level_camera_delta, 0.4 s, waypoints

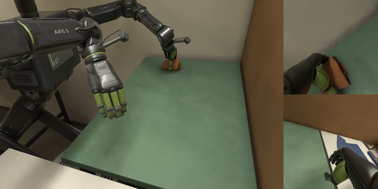R -95 319 429, 2 100 -4, 47 -4 -88, 36, tips 15 21 124, 21 72 125, 4 72 125, -13 73 121, -28 75 109. L 141 455 990, 0 100 0, -32 1 -95, 96, tips 15 12 123, 21 -106 124, 4 -106 125, -13 -107 122, -27 -101 104. Base. Camera 1271, -4 55 84, 100 7 0

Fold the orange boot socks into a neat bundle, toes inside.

R500500500500500500500i500500500m500500501r500501500l500500501 L500501500500500500475t500480501i500519501m500515500r500515500l500517505 B500500500
